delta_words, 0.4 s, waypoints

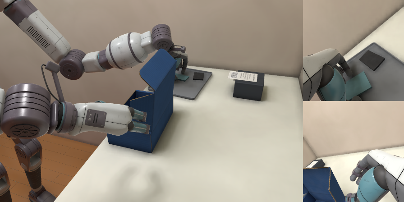R -75 384 526, 27 64 72, 94 -1 -35, 34, tips 22 30 153, 30 85 155, 6 85 154. L 108 554 1107, 1 100 -1, -53 0 -85, 36, tips 22 -19 142, 23 -97 143, 9 -54 92. Base. Camera 1370, -3 53 85, 100 5 0

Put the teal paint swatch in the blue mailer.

R right 1 ccw 1 close 1t500499500i500501500 L left 1 down 9 tipaway 0 close 1t501500500i500500500m500500500 B500500500
